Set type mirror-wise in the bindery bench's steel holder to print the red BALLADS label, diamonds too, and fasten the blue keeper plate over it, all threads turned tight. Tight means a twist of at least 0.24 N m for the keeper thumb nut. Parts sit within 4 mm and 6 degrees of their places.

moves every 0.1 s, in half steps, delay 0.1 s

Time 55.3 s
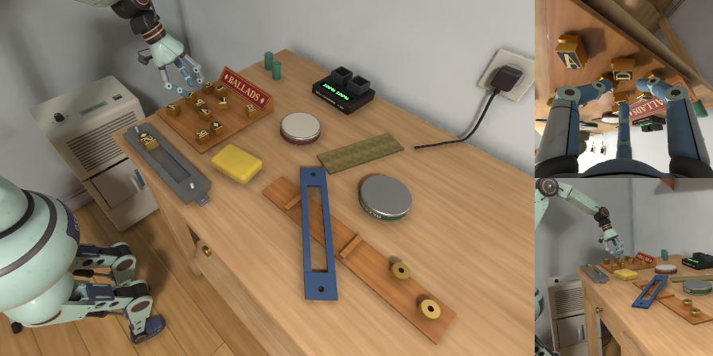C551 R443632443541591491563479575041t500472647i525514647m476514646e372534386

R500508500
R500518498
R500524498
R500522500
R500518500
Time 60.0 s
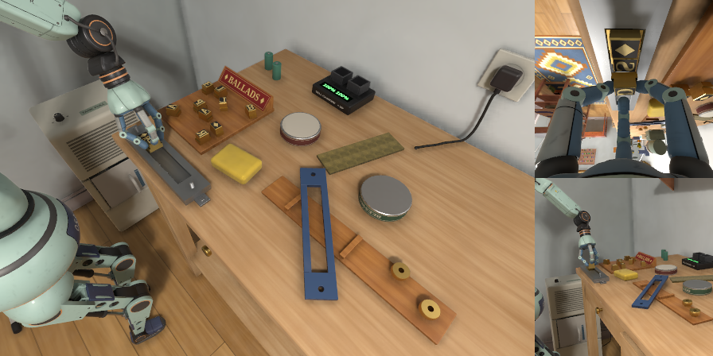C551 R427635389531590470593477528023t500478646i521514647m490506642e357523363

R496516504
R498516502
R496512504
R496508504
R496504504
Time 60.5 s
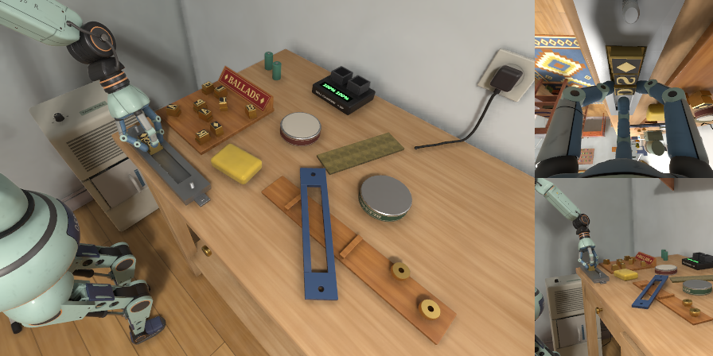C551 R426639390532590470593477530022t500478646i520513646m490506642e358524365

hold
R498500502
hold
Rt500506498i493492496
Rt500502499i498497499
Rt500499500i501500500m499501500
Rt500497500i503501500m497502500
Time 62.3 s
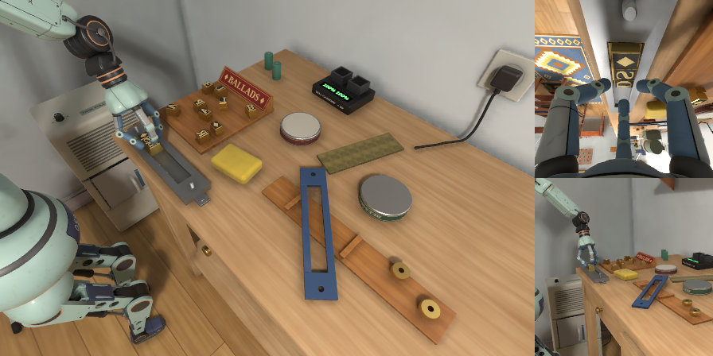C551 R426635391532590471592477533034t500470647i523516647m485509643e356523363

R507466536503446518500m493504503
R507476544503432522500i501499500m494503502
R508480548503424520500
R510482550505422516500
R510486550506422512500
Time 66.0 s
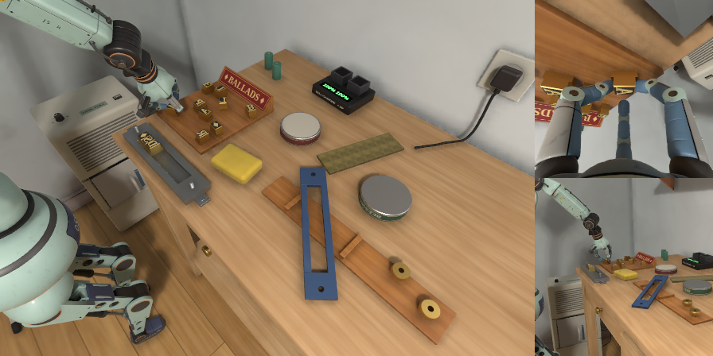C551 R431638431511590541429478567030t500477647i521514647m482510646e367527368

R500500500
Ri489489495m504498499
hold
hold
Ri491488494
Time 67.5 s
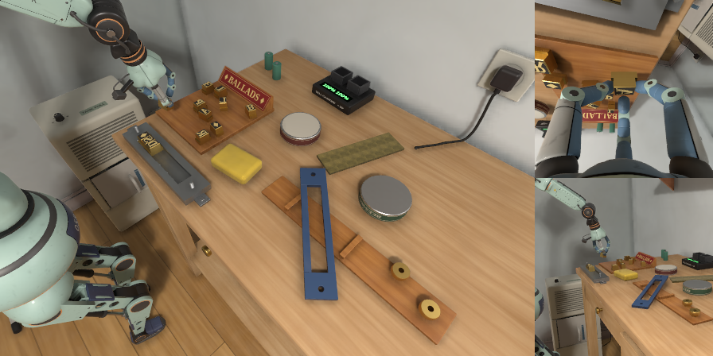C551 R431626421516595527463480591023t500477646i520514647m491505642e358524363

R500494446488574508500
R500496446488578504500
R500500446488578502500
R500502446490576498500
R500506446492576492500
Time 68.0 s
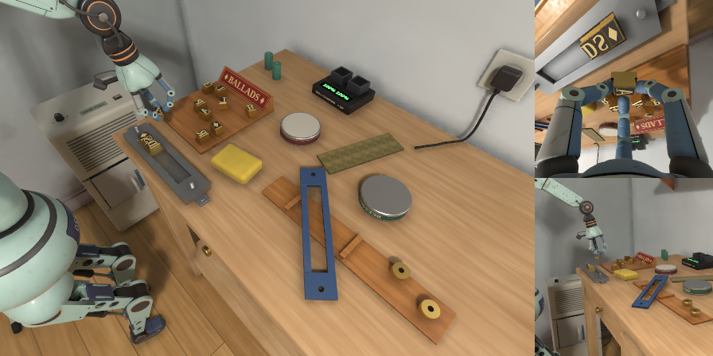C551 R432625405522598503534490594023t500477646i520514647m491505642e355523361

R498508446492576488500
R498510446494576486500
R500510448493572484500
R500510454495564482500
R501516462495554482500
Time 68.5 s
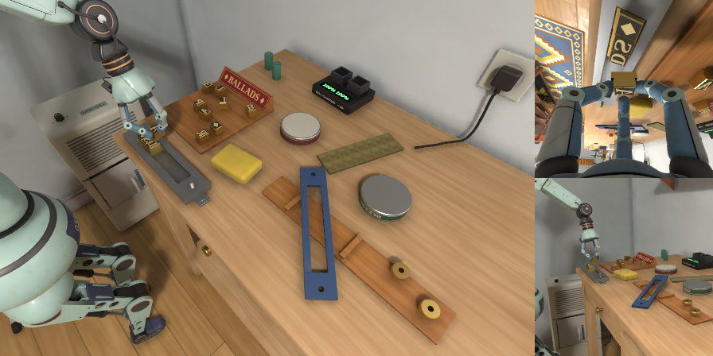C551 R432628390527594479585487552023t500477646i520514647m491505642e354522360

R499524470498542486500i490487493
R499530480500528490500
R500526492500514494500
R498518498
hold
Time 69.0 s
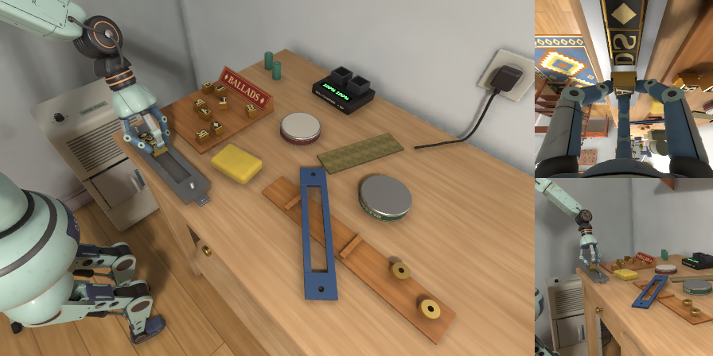C551 R432634384529590469594478526023t500477646i521513647m491505642e357523363

hold
hold
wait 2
R496506506500498498500
R490512510502498496500
R490516508
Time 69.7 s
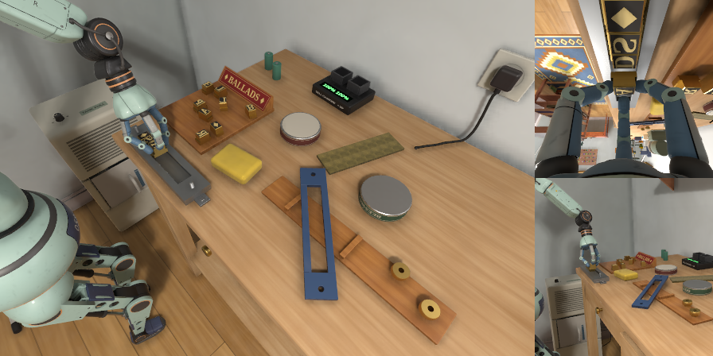C551 R432635384530590469594478527023t500477646i521513647m491505642e358524363

R496518504
R498516504
R496512506
hold
hold
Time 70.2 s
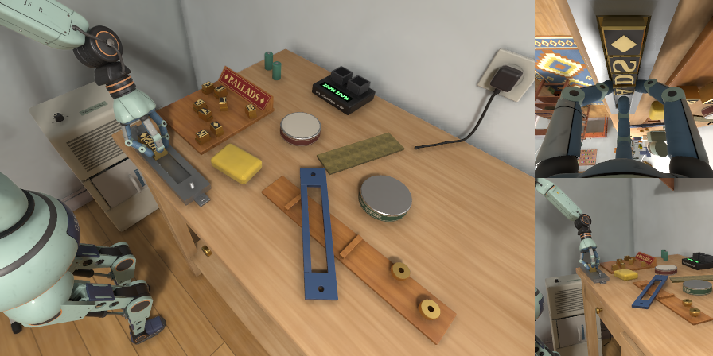C551 R430639386531590470593477527022t500477646i520512647m491505642e360524365

hold
Rt500504499i495494498
Rt500501500i500500501
Rt500498500i502501500m498501500
Rt500496499i503502499m496502500
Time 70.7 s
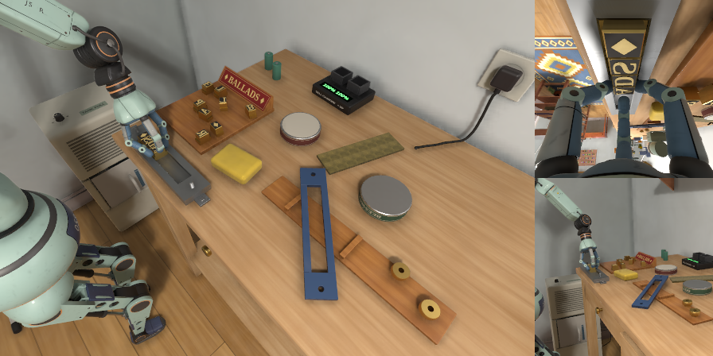C551 R430639386531590470593477527023t500476647i521513647m491505642e360524365

Rt500495500i503501499
hold
Rt500496501i501500500m498501501
Rt500496501
Rt500495501i499500500
hold
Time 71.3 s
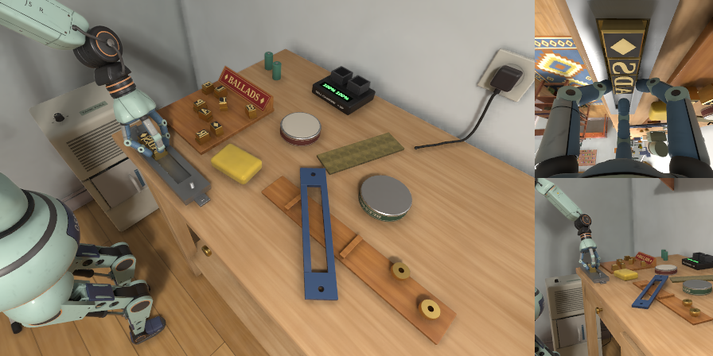C551 R430639386531590470593476527030t500474646i524514646m487508642e360524365

R498492500t500494501
R498476500
R508462514t500499500m495503501
R521456537t500502500i501500500m493504502
R538462567t500503500m492505503
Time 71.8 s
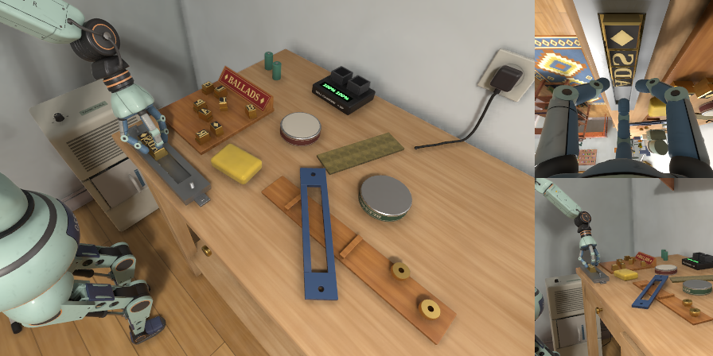C551 R431635387531590470593476527034t500469647i523514646m486508643e358523363

R553468594498500502500m494504503
R562474610m495503502
R566480616
R566488616
R566496618500500500500
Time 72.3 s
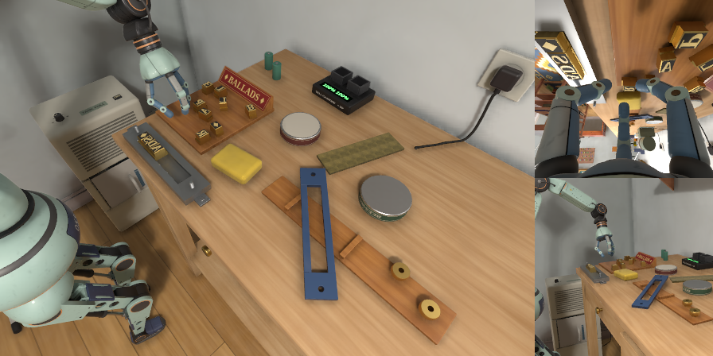C551 R445626413530590469594478527040t500472647i524514646m477514646e370530377

R564504614
R561510606
R553514590502500500500
R540518573
R528520549
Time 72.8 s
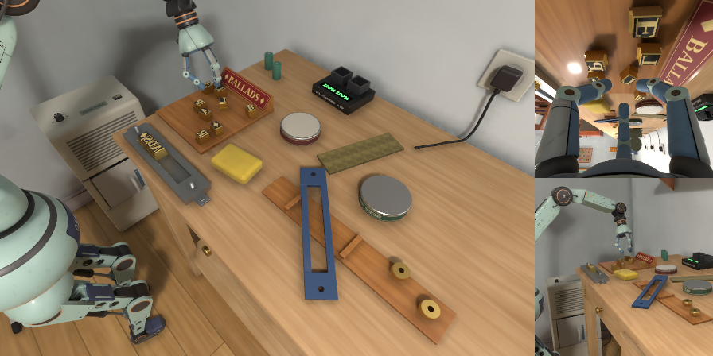C551 R461627442528591469594480526040t500472647i524514646m476514646e387549398

R515522524
R506518508
hold
hold
hold
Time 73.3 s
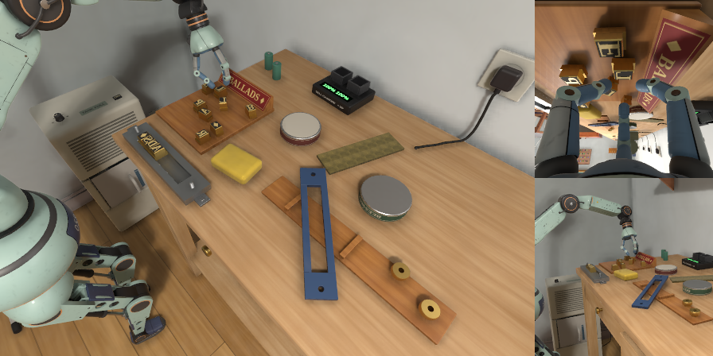C551 R465632450529591469594479527040t500472647i524514646m476514646e391557404

hold
hold
R500510500
R500518500
R500522500
R500524498
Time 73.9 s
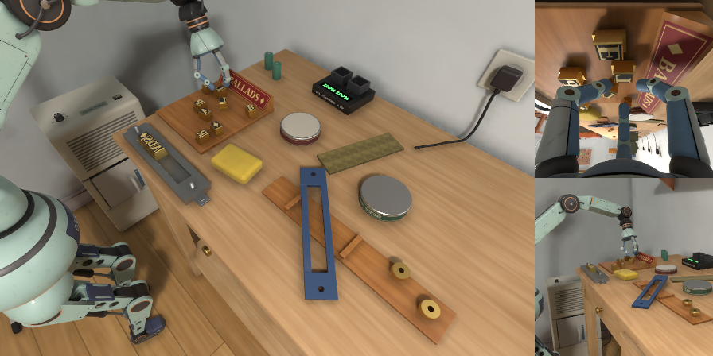C551 R465634450529591469594479527040t500472647i524514646m476514646e391557404

R500522498
R500516500
hold
hold
Rt500505500i497498500m504498500
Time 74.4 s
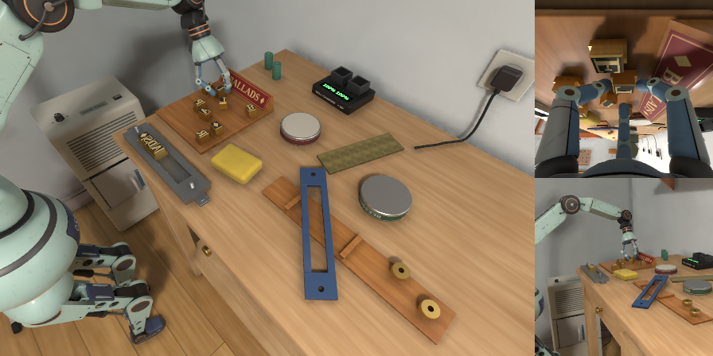C551 R465639449529591469594479527040t500472647i524514646m476514646e391558405

hold
Rt500505500i497498500m504498500
Ri499499500m504498500
Rt500503499i498498499m502499499
Rt500506497i493495497m505497497
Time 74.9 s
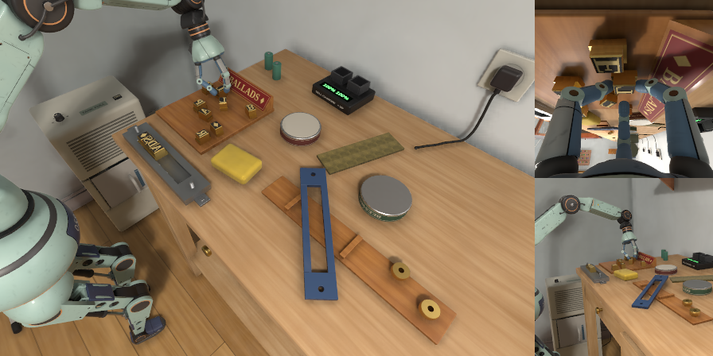C551 R465638449529591469594479527032t500476647i522513647m481512646e391558405

Rt500509496i489493495m509495495
Ri489493495m508495496
R500500500t500508497i490492495
Ri492490496
Rt500508497m501499500
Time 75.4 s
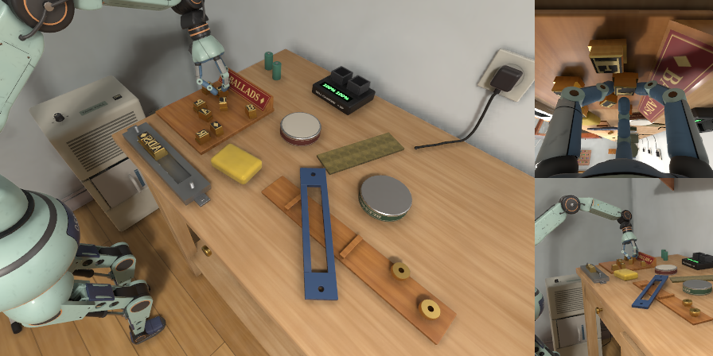C551 R465639449529591469594479527022t500478646i518514645m489506642e391558405

hold
hold
R500484500
R498466498
R494452486i494489496
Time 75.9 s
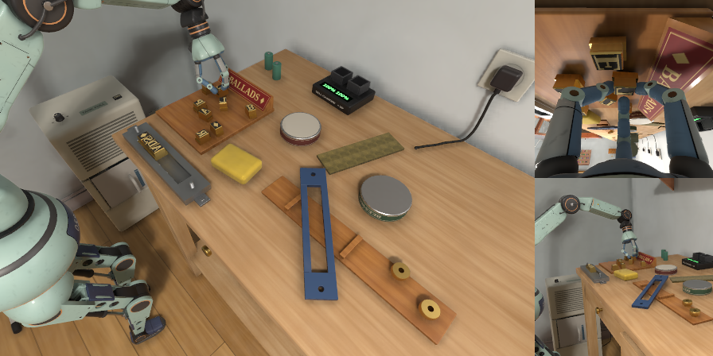C551 R465636449529591469594479527022t500478646i518514646m490506642e391558405

R487448470
R474460441
R463476411
R454484391
R450488382
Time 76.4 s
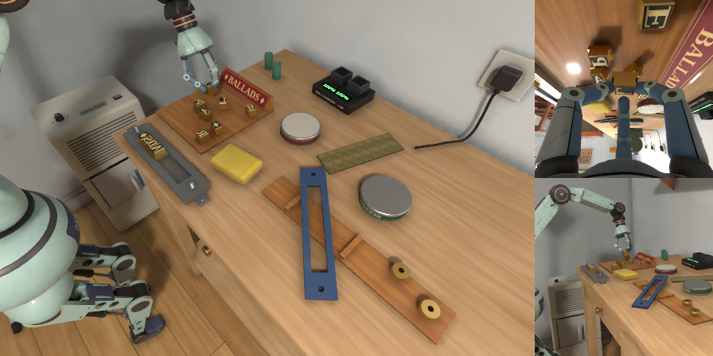C551 R458626434530591470594478527022t500478646i519513646m490506642e384544394

R448494380
R450500382
R450506384i494488496
R450510384
R454512391
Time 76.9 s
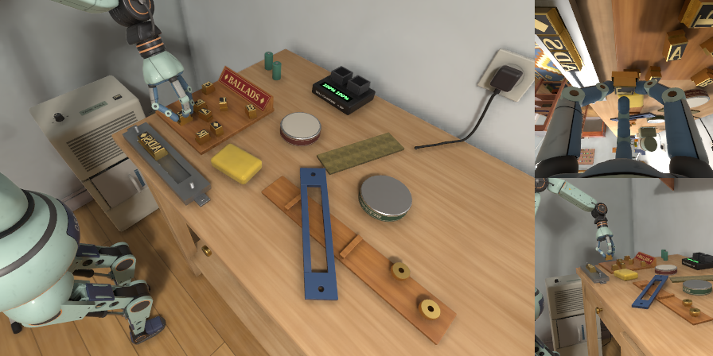C551 R445626401530591470594478527022t500477646i520513646m490506642e369528373

R459514405
R470522429
R478528451
R489528472
R496522490
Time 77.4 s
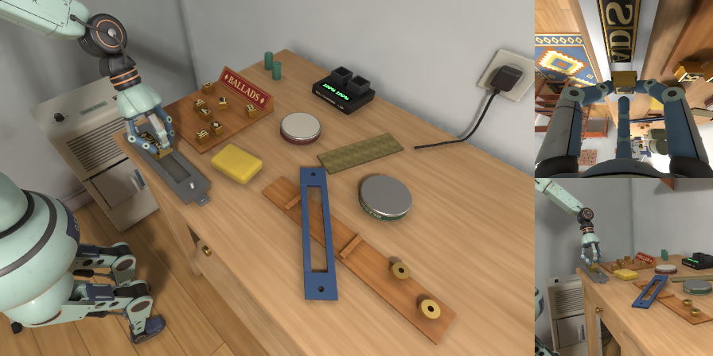C551 R436632380529591470594479527023t500477646i520512646m490506642e358523362

R500514500
R500504502
hold
hold
hold
R494502504i492490495
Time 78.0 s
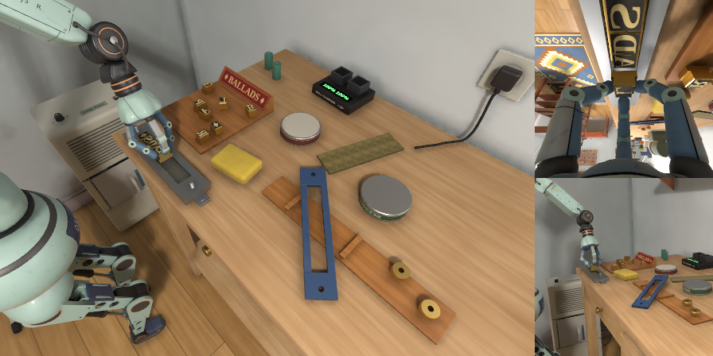C551 R436635380529591469594479526023t500477646i520512646m490506642e359524363

R490506508498500498500
R492510508498500496500
R496514506
R498516502
R498516500
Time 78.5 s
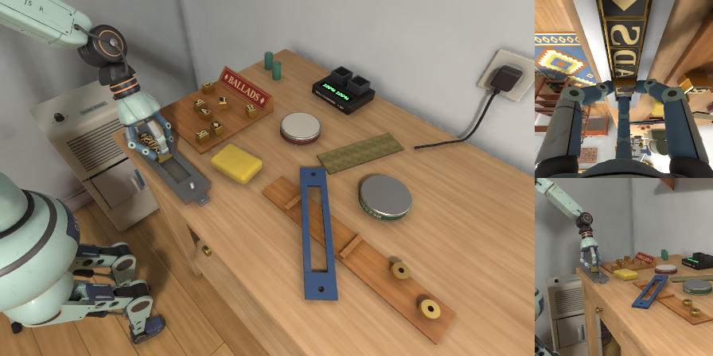C551 R434637382531590468594477527023t500477646i520512646m490506642e360524364

R496512502
R496506504
R496502504
hold
hold
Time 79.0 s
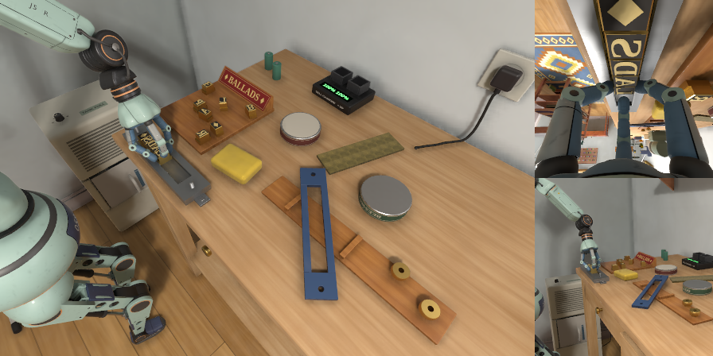C551 R434640382531590468594477527022t500478646i520513646m490506642e361524365

Rt500506498i493492496
Rt500502499i498497499
Rt500499500i501500500m499501500
Rt500497500i503501500m497502500
Rt500496500i504501500m496502500
Rt500496500
R500500500
Rt500496501i499500500
Ri499500500
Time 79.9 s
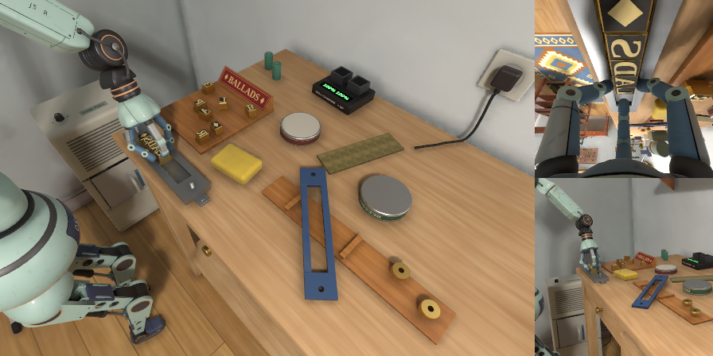C551 R434639382531590468594477527030t500474646i523515646m486508642e361524365

Rt500496501
R500498500
R500486500
R502470504500498500500
R513460520500490502500t500501500m494503503
R527458539502480504500i501500500m492505504
R544462567502466506500m492505504
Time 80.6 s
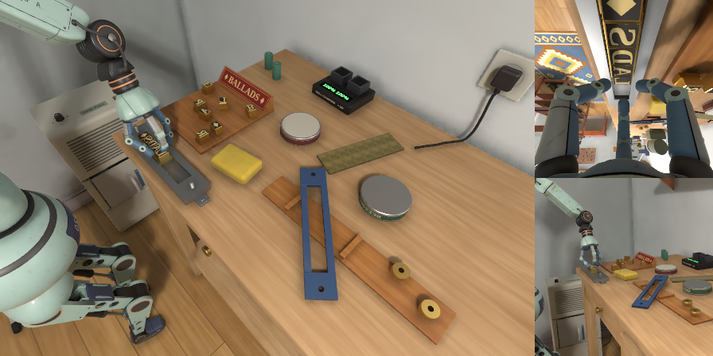C551 R435634384531590470593478530033t500471647i523515646m485508642e359524363

R559470588502456506500m494504502
R567476598502450504500
R567482600502448502500m498501501
R567492602502448500500
R567500602502448498500i500499500
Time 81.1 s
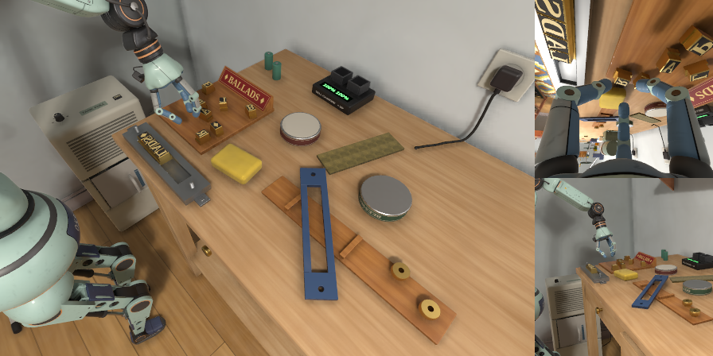C551 R450626408536592485575482564040t500472647i524515646m477514646e367527370

R563508594502452496500
R557512582502458494500
R544516567500466494500
R534520551500474496500
R521522529502484496500
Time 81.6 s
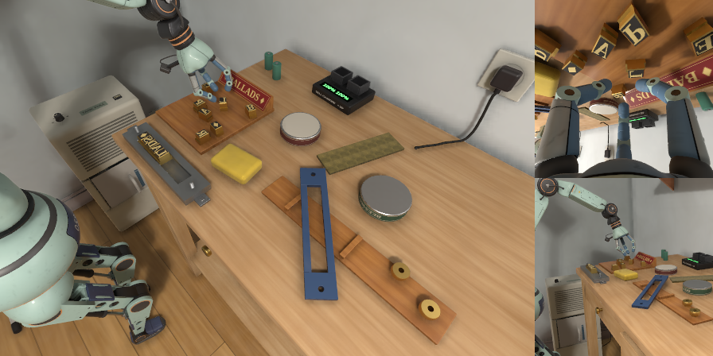C551 R466628432541591501542480589040t500472647i524514646m476514647e379535381

R508520512502492498500
R502512502
hold
hold
hold
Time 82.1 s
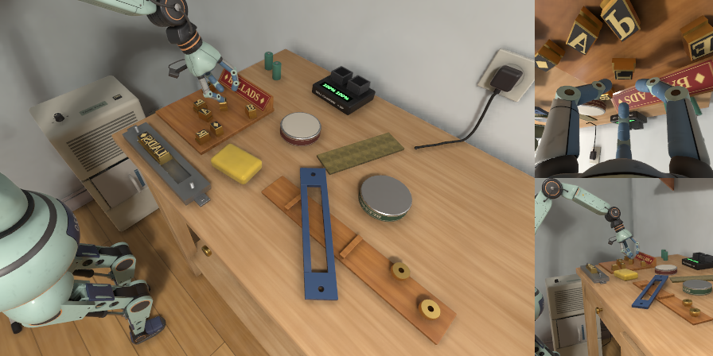C551 R469632437542591505534479592040t500472647i524514646m476514647e382537383

hold
R500510500
R500520500
R500524500500502498500
R498522498
R498520498
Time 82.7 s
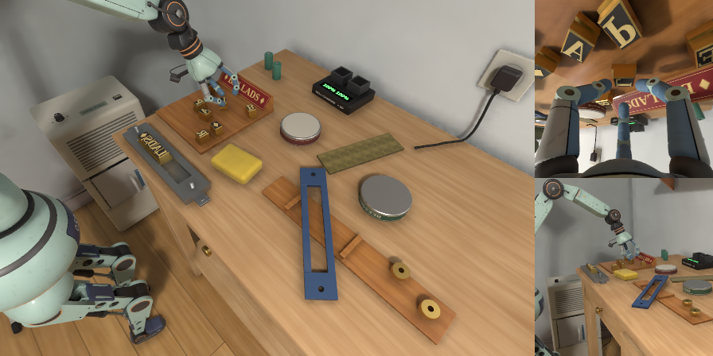C551 R469636436542590504535479591040t500472647i524514646m476514647e383538384

R500514500
R500508500
R500504500
hold
Rt500505500i496498500m505497500
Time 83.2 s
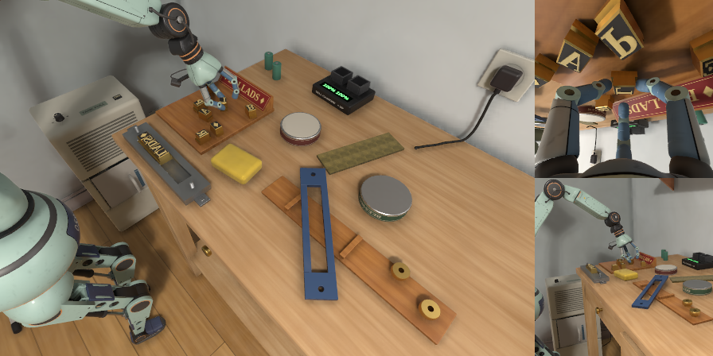C551 R469639436543590504535479591040t500472647i524514646m476514647e384539385

hold
Rt500505500i496498500m505497500
Rt500501500i499499500m501499500
Rt500504499i495496498m504498498
Rt500507497i491494496m508495496
Rt500509496i489492495m510494495
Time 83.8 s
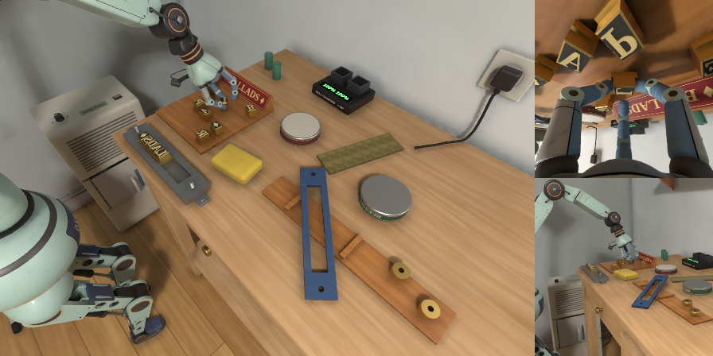C551 R469639436543590505535479591032t500476647i522513647m481511647e384539385

hold
Rt500508497i489490494m505497498
Ri489489494
hold
R500496500i489488494
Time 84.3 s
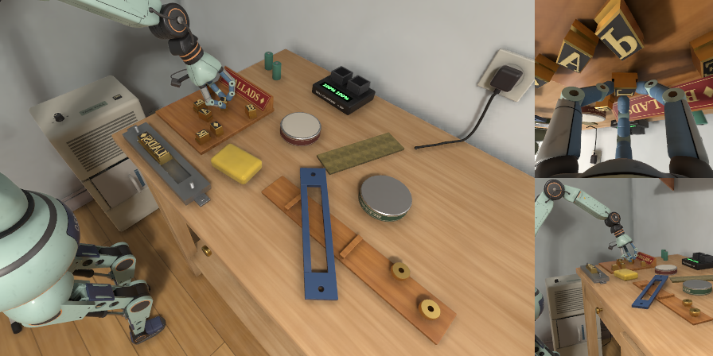C551 R469639436543590504535479591022t500478646i520515647m492505642e384539385

R500484500
R500470498i491489495
R496456490500504502500
R489448478502508502500
R474458453502520504500
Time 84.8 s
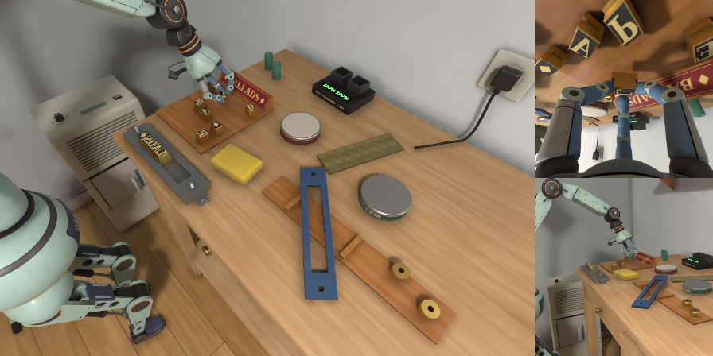C551 R468631435542591504537479590021t500478646i518514646m492504642e382537383

R462474425500534506500
R455482407500542506500i492488495
R451488398500548504500
R446494394498550502500
R446500394498548502500
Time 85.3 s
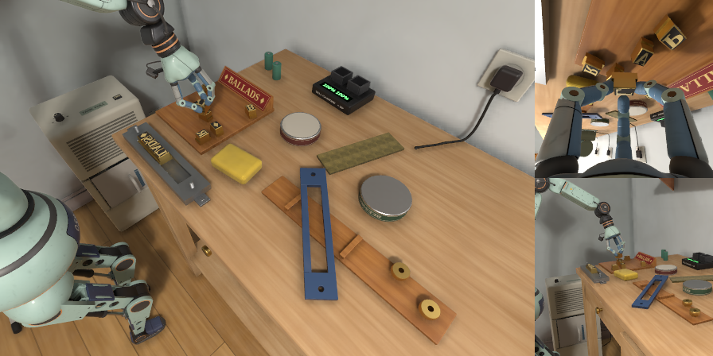C551 R457625412538592491567480571021t500477646i519513646m492504642e371529373

R448508394498548502500
R451512398496548500500
R453514405496544498500
R459516417496538496500
R470524439496528496500
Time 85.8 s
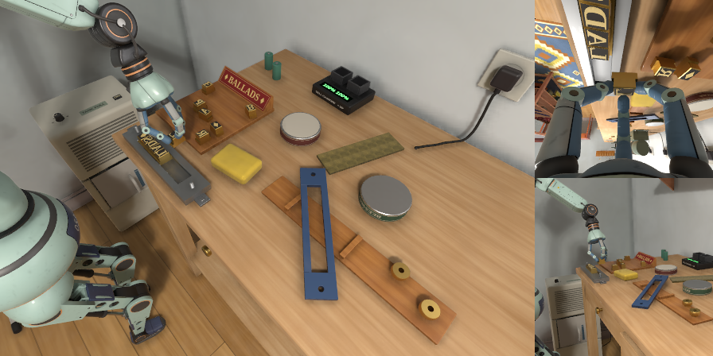C551 R444628384531591475590480538021t500477646i519513646m492504642e360524363

R479530457496520498500i493488495
R489528478498512500500
R496522494
R498512498
hold
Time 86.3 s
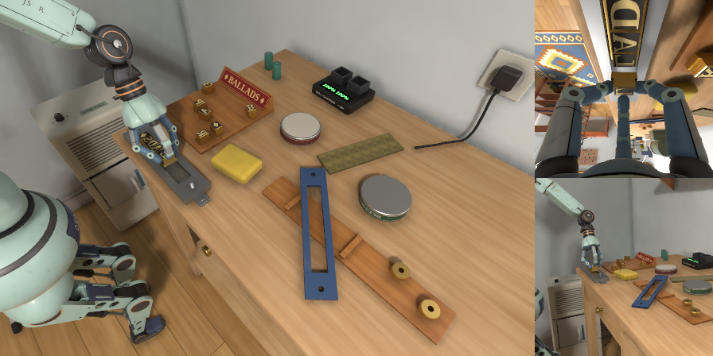C551 R440635376529591469594479526021t500477646i519512646m492504642e360524363

R500500500
hold
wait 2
R496500506500498498500
R494502510498494496500
R492506510498494496500
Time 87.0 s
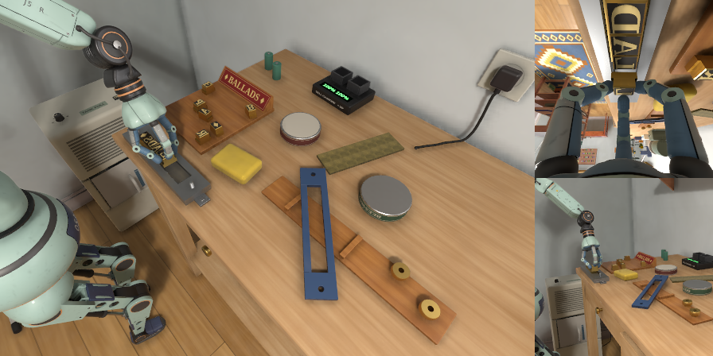C551 R439635376530590469594478528021t500477646i519512646m492504642e360524363

R492510510498494496500
R494516506
R496518502
R496516504
R496510504i493488495
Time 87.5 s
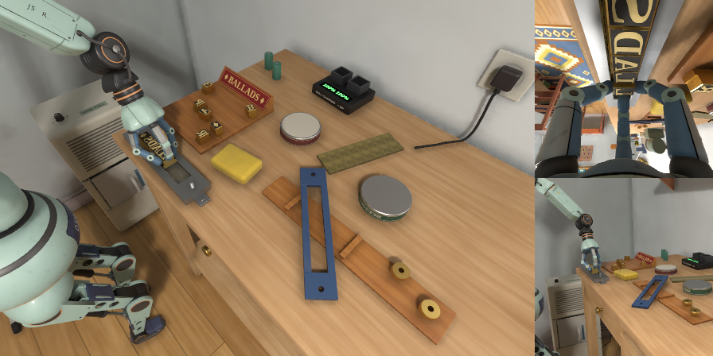C551 R438639378533589469592476531021t500477646i519512646m492504642e361524364

hold
R498500502
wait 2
Rt500504499i496494498
Rt500499500i499500500
Rt500498500i502501500m498501500
Rt500496500i504502500m496502501
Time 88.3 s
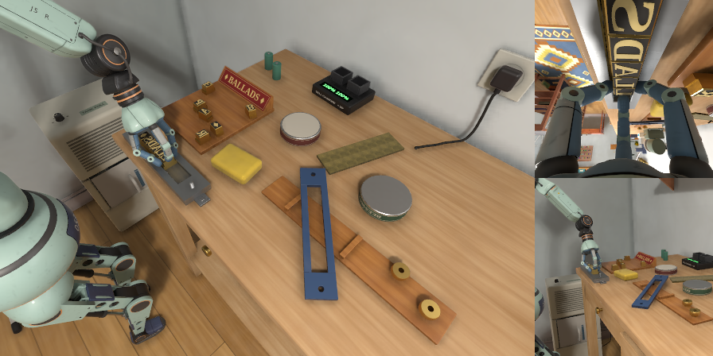C551 R438640379533589469592476531022t500476647i520514647m492504642e362524364

Rt500495500m495503501
hold
Ri501500500m498501500
Rt500496501
Rt500495501
hold
R498492500t500494501
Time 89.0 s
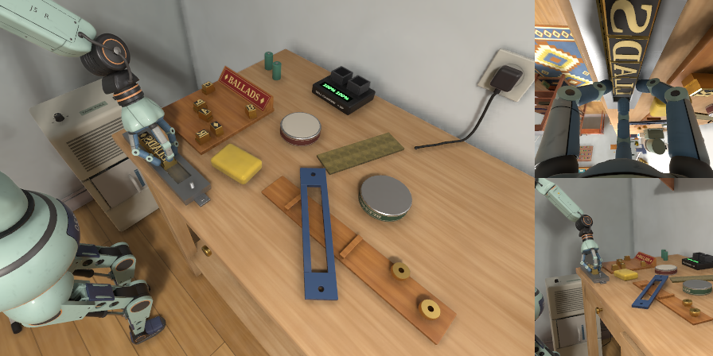C551 R437639379533589469592476531030t500474646i523515647m487507642e361524364

R500480500
R504464510504502500500t500501500m495503501
R513454528514504500500t500503500m492505503
R522456551528508499500i501499500m491506503
R533460577542512501500m493505503
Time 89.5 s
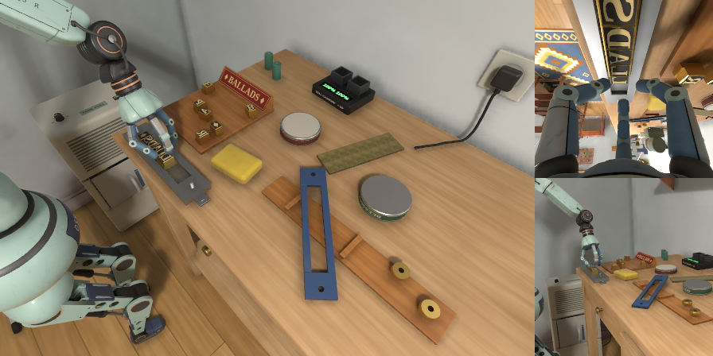C551 R438632382533590472593475528035t500470646i523515647m484509643e358523362

R541470595550516504500
R545482605556518506500m497502501
R545494601556518506500
R541506593550516506500
R532516575542512507500
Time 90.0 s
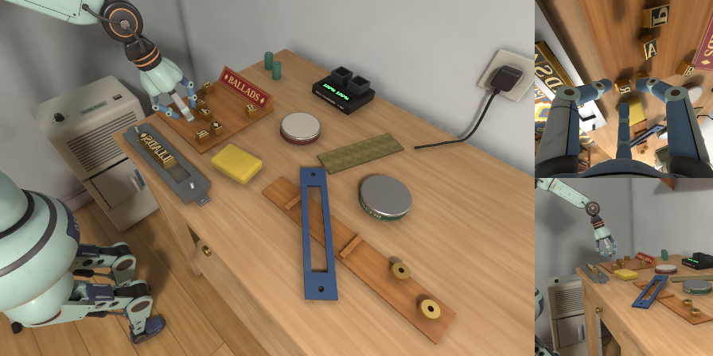C551 R449626408528595511596472501040t500472646i524514647m476514646e363525364

R526522561534510507500
R517522539524506503500
R509524520512502502500
R502518506
R500508502502500500500
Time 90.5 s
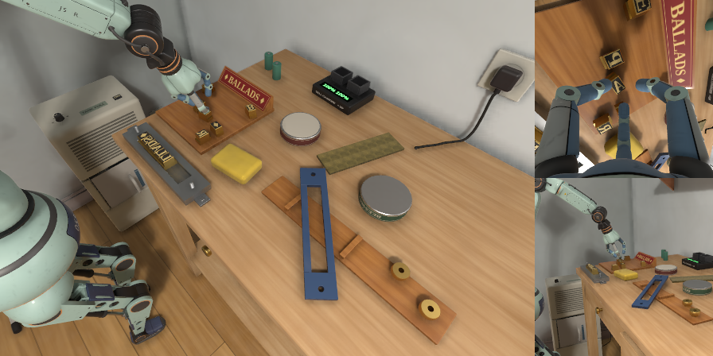C551 R455631423525591534597478487040t500472646i524514647m476514646e372528368

hold
R500502498
hold
hold
hold
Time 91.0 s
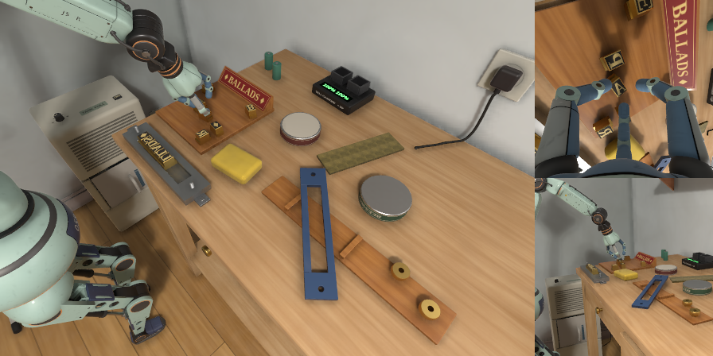C551 R455632423525591534597479486040t500472646i524514647m476514646e372529369

R504508506
R508516512
R508522512
R506522508
R502522504
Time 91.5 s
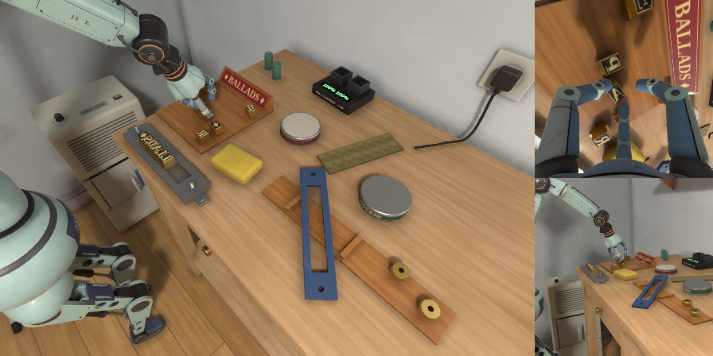C551 R456636425525591534597479487040t500472646i524514647m476514646e375530370

R500518500
hold
R500502500
hold
Rt500505500i496497500m504498500
hold
